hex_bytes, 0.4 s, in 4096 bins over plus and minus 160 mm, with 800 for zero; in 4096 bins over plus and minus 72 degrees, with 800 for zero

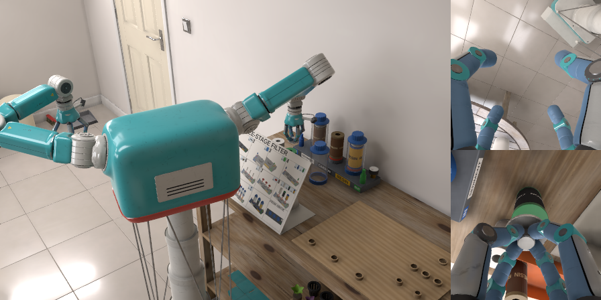R 249 1084 1869, 0 100 1, -95 1 -30, 11, tips 0 -12 122, 12 0 122, 0 13 122, -13 0 122. L -626 913 1649, 0 100 0, 96 0 29, 80, tips 0 46 123, 47 0 123, 0 -47 123, -46 0 123. Base. Camera 1259, -2 52 86, 100 5 0

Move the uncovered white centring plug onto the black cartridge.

7E387786B800800800FEE8008008008008008008008008008008008008008008008008008005E3800800800800800800800800800800800800800800800
